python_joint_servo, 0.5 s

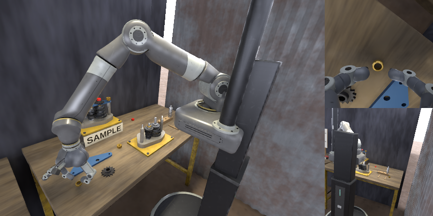R joints -50 60 9 88 -25 39 27, 387 502 30, 0 0 -100, 86 51 0, 34, tips 0 -30 158, 30 124 157, 0 28 161, -30 124 157. Torso joints 871. Base. Camera -159 665 589, 56 -74 -37, -77 -63 9
arm.servo_j([-0.878, 1.055, 0.162, 1.527, -0.439, 0.677, 0.471])
arm.gripper.move(0.034)
arm.move_thumb(0.000, -0.030, 0.158)
arm.move_index(0.030, 0.124, 0.157)
arm.move_middle(0.000, 0.028, 0.161)
arm.move_ring(-0.030, 0.124, 0.157)
torso.move(0.871)
base.move(0.000, 0.000, 0.000)

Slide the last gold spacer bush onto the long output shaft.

arm.servo_j([-0.875, 1.087, 0.162, 1.517, -0.436, 0.645, 0.472])
arm.gripper.move(0.030)
arm.move_thumb(0.000, -0.027, 0.157)
arm.move_index(0.030, 0.122, 0.159)
arm.move_middle(0.000, 0.024, 0.159)
arm.move_ring(-0.030, 0.122, 0.159)
